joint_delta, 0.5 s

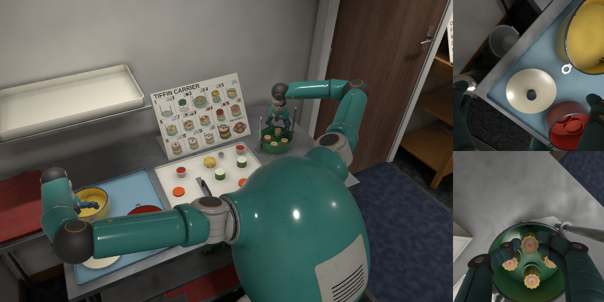R joints 95 90 -78 105 -95 77 4, 507 -404 864, 12 -16 -98, -81 -59 0, 23, tips 0 -20 145, 12 20 146, -12 21 147. L joints 96 109 -83 96 -74 78 -50, 430 530 909, 1 -1 -100, 54 -84 1, 126, tips 0 95 131, 12 -95 133, -12 -95 134. Torso joints 410. Base. Camera -433 525 1844, 63 -43 -65, -57 -82 -1

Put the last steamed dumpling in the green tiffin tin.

R475491494497485471507485t500502499i500499500m500497499 Li500500500m500500500 B500500500
